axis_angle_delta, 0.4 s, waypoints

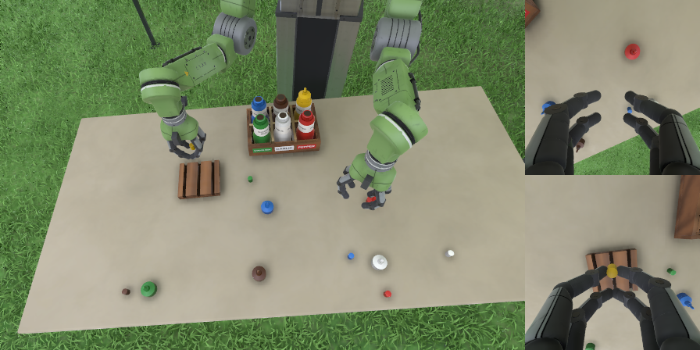R 426 -310 888, 0 -1 -100, -17 99 -1, 9, tips 19 -13 146, 18 13 146, -18 6 146, -18 -6 146. L 504 164 915, 6 -4 -100, 37 93 -1, 33, tips 19 25 147, 18 -24 147, -18 -25 146, -18 25 147. Base. Camera 839 18 1595, -45 -13 -88, -18 98 -5

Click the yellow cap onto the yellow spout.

right position: -4.8 13.6 3.7; rotation: 0.03 0.02 1.00 20.9; gripper: 0.0; thumb: 0.0 0.7 -0.3; index: 0.0 -1.0 -0.4; middle: 0.0 -0.8 -0.4; ring: 0.0 0.8 -0.4
left position: 10.6 8.2 -6.6; rotation: -0.02 -0.24 0.97 13.1; gripper: 3.3; thumb: 0.0 0.0 0.0; index: 0.0 0.0 0.0; middle: 0.0 0.0 0.0; ring: 0.0 0.0 0.0
base: 0.0 0.0 0.0
